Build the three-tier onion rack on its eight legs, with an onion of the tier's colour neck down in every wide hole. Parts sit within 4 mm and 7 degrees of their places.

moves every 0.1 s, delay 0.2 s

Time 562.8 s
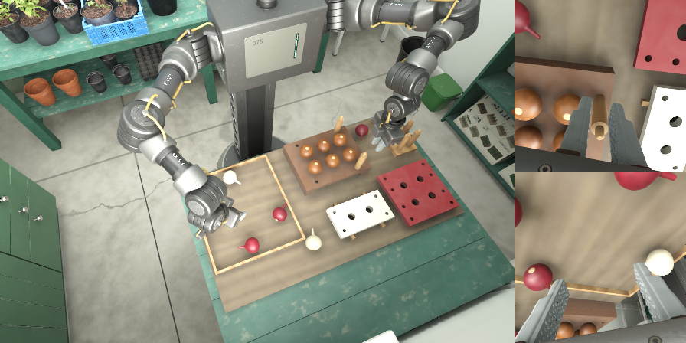C562 R478735344525586544413500550068e426651363 L603724398500600500525500403020e636633446

L550501527500516500500e524504540
L548502526500515500500
L543504523500514500500
L535506519500511500500
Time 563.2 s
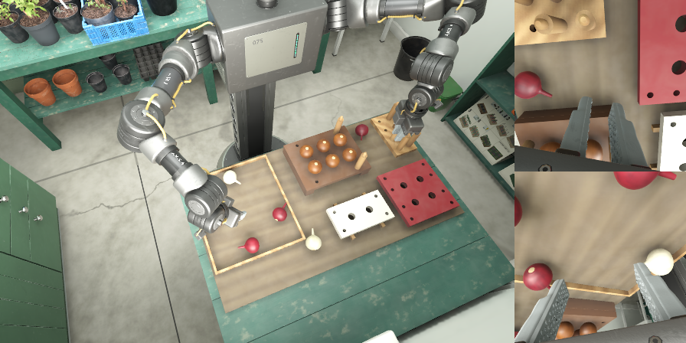C562 R479735344525586544413500550068e426651363 L620724408500600500506500400020e646634462

L525505514500508499500
L515503508500505499500
L507502504
L502501501
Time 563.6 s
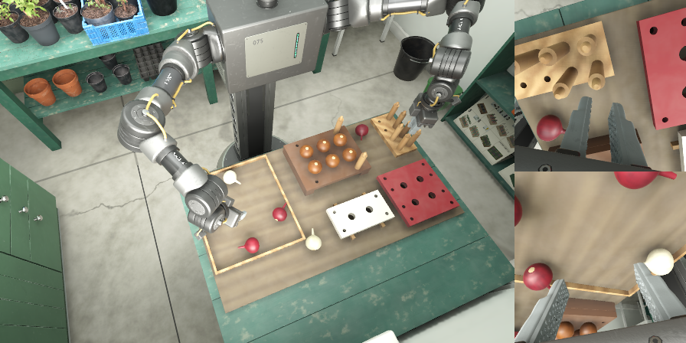C562 R479735344525586544413500550068e426651363 L637726417499600499488499401020e652637473

hold
hold
hold
L500506500
L500513500501501500500
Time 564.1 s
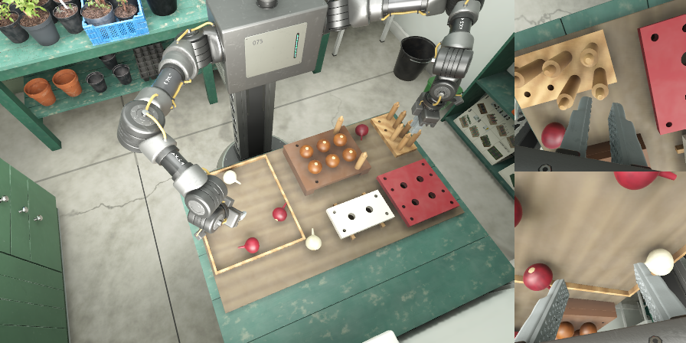C562 R479735344525586544413500550068e426651363 L639726418500600499486500401020e653638475

L500519500
L500520500
L500518500
L500514500
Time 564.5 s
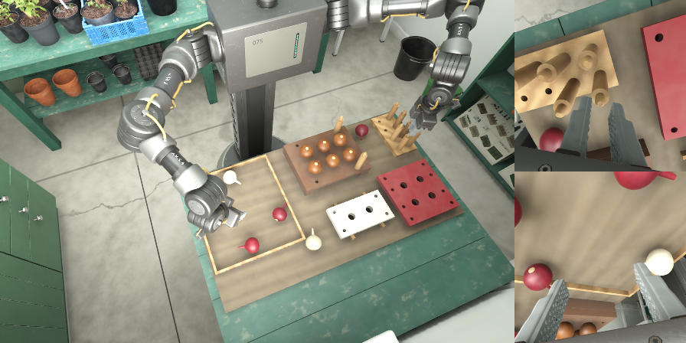C562 R479735344525586544413500550068e426651363 L639732418500600501485501401020e653640473

L500509500
L500505500e503509501
L500502500
hold
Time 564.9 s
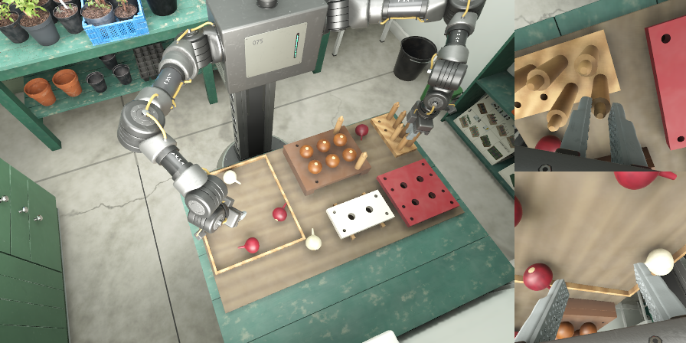C562 R479735344525586544413500550068e426651363 L639737418500600501485501401020e654643472

hold
L499500500500500500481
hold
hold
hold
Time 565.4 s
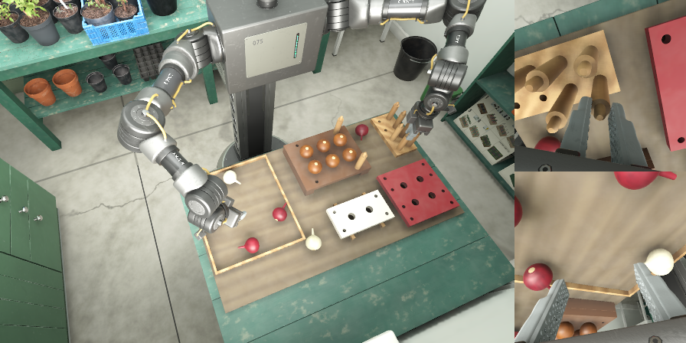C562 R479735344525586544413500550068e426651363 L639737418500600500485500401020e654645472

L500499500
L500496500
L500490500
L500480500
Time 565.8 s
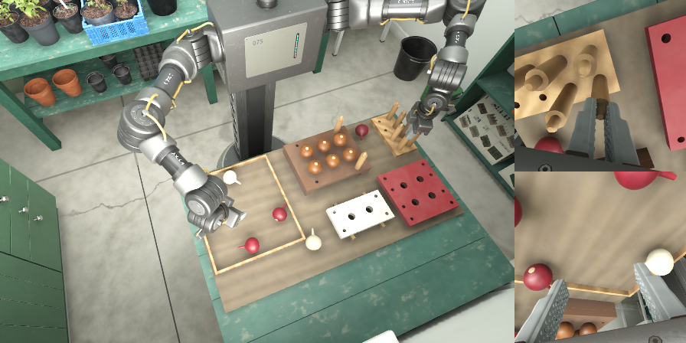C562 R479735344525586544413500550068e426651363 L639737418500600500485500401011e654645472

L499471499
L495463492
L490460484
L483465473
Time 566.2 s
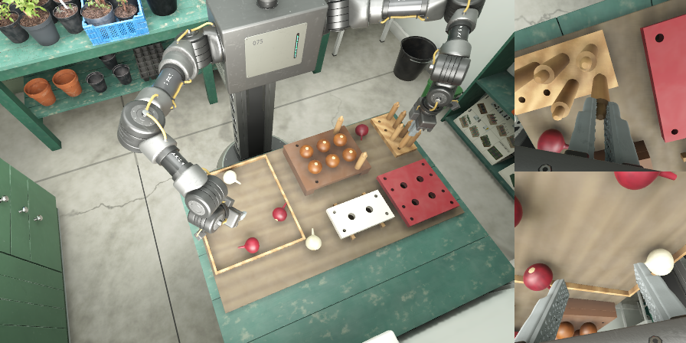C562 R479735344525586544413500550068e426651363 L639730417500600500485500401011e654642473

L475473464e477479466
L469485458e473484458
L464492455e468485455
L460498457e466488457
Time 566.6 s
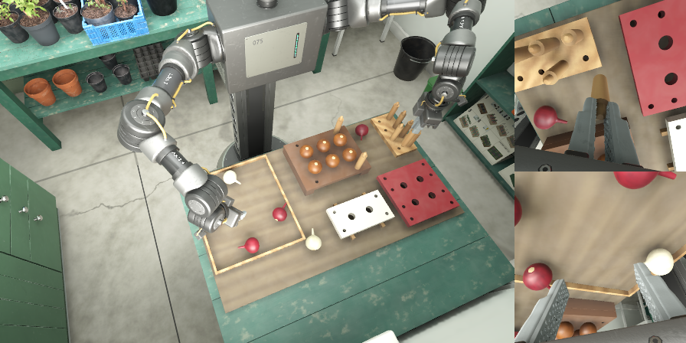C562 R479735344525586544413500550068e426651363 L633717408500600501485501401011e648634465

L459499461e467492460
L457500466e469497464
L455500469e469499466
L453500473
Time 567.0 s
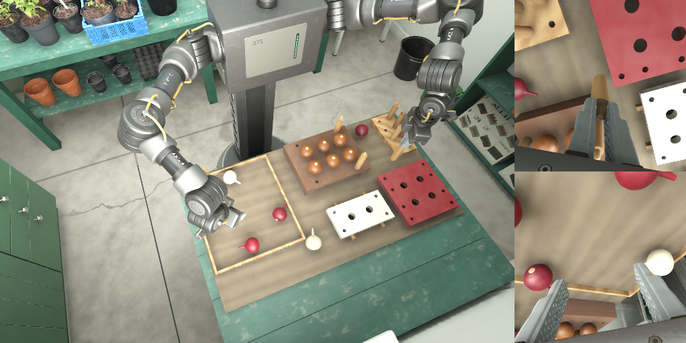C562 R478735344525586544413500550068e426651363 L618715391500600501485501401011e635629448

L451500477
L449500481
L448500485
L446499489
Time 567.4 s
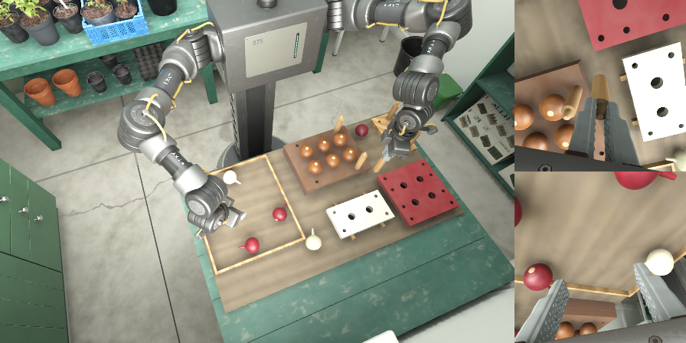C562 R479735344525586544413500550068e426651363 L602715381500600501485501401011e622629435

L444500493e467499481
L443504497e467501482
L442508500e467504482
L447515503e471509483
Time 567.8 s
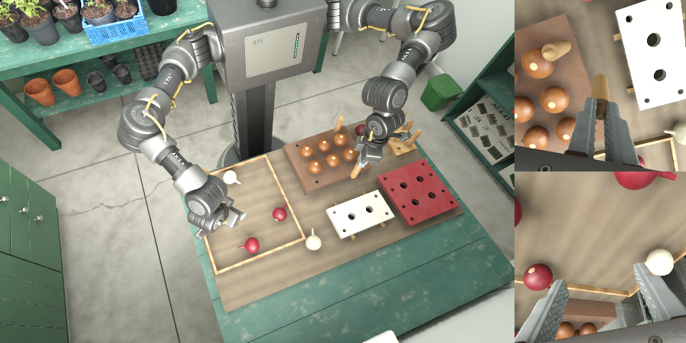C562 R479735344525586544413500550068e426651363 L578715375500600500485500401011e609629426

L456519505
L469518505
L480513504
L491506502
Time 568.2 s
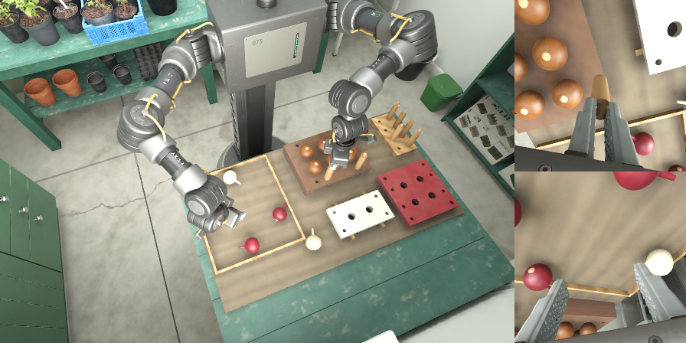C562 R478735344525586544413500550068e426651363 L557720375500600500485500401011e597632419

L497502501
L500500500
hold
hold
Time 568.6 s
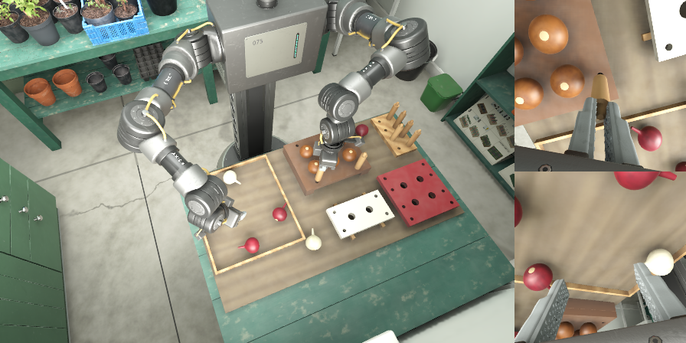C562 R479735344525586544413500550068e426651363 L552724376500600500485500401011e594634417

L501503500
L501507501499500500500
L501509501
L500509500
L500510500
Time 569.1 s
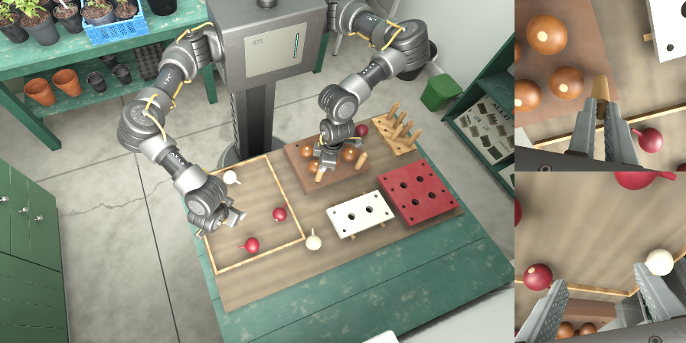C562 R478735344525586544413500550068e426651363 L552725376500600500485500401011e594635417

L500513500
L500516500
L500516500
L501514500
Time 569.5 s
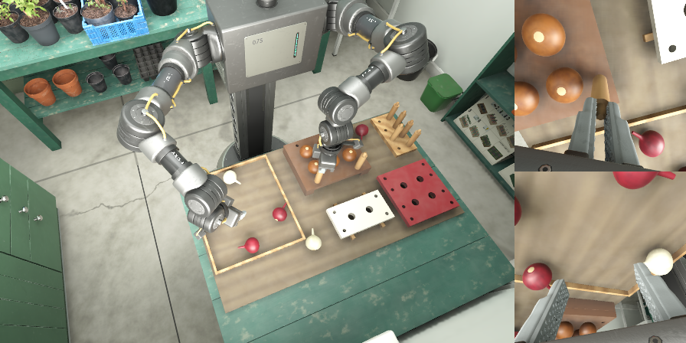C562 R478735344525586544413500550068e426651363 L552728376500600499485499401011e595637416

L501511500
hold
hold
hold
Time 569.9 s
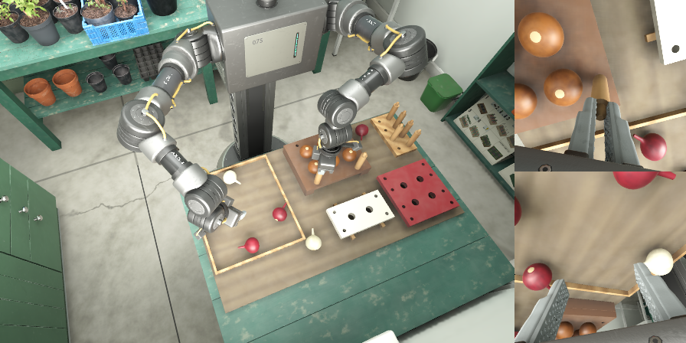C562 R478735344525586544413500550068e426651363 L552730376500600499485499401011e595639415

L501505500
L501501500500500500510
L501500500500500500509
hold
hold
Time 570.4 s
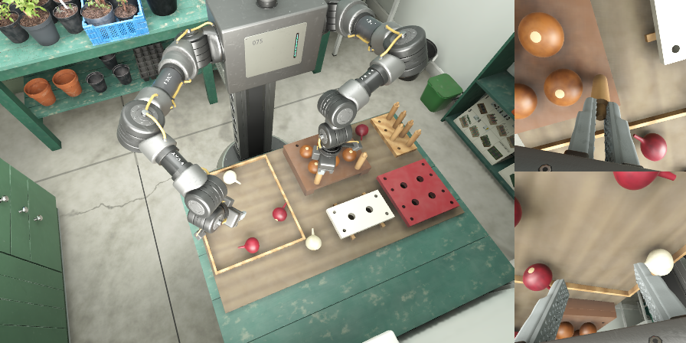C562 R478735344525586544413500550068e426651363 L552730376500600500485500401017e595639415

L501499501
L500495500
L500490500
L501483500
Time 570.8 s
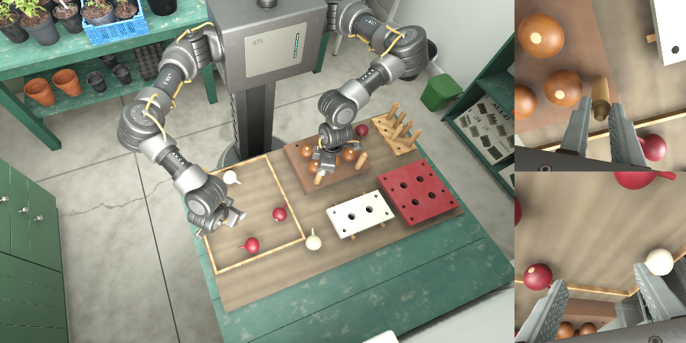C562 R478735344525586544413500550068e426651363 L552730376500600499485499401020e595639416

L503477502500501500500
L510479507500503500500
L518485513500507500500e517485513
L530493519500511500500e528488517
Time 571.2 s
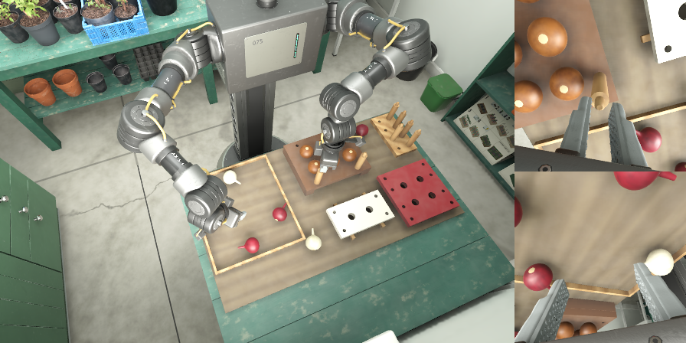C562 R478735344525586544413500550068e426651363 L553723377500600499484499401020e596635417

L540497524501514500500e538491522
L547499529501516500500e544494526
L550500532500518500500e546495530
L550500533500518500500e546495534
